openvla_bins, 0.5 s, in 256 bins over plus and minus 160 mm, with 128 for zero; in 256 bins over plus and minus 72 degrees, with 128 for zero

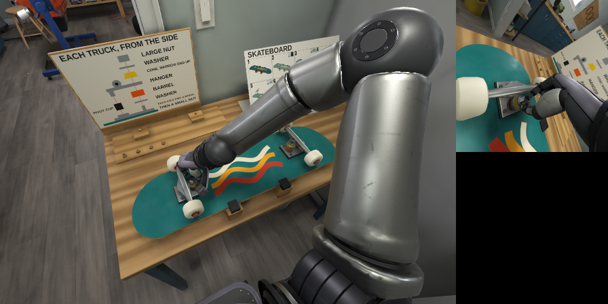R -104 73 593, 1 61 79, -88 -37 30, 6, tips 12 26 104, 13 51 105, 5 38 53, -9 36 47. Base. Head -25 52. Camera 636, 0 -62 -79

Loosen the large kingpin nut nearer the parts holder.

128 128 128 127 97 88 0 128 128 128 128 128 128 128 128 128 128 128 128 128 128 128 128 128
